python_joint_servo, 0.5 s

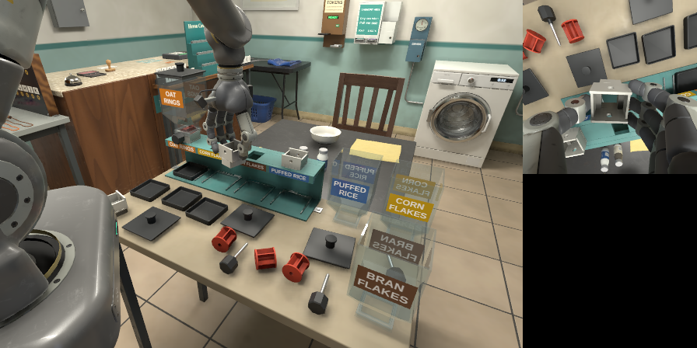R joints -48 29 -5 102 -12 58 -82, 446 383 201, -1 0 -100, -32 95 0, 53, tips 0 -39 175, 30 37 178, 0 37 178, -30 37 178. Torso joints 756. Base. Camera 224 -300 512, 35 80 -48, 91 -40 0
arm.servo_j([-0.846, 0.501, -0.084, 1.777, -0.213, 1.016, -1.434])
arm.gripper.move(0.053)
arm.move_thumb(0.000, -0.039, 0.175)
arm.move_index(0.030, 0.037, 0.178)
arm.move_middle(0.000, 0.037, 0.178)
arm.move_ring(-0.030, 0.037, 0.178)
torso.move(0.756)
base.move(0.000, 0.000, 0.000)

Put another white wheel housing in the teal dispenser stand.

arm.servo_j([-0.764, 0.709, -0.013, 1.410, -0.320, 1.209, -1.767])
arm.gripper.move(0.038)
arm.move_thumb(0.000, -0.024, 0.172)
arm.move_index(0.030, 0.029, 0.176)
arm.move_middle(0.000, 0.028, 0.176)
arm.move_ring(-0.030, 0.029, 0.177)
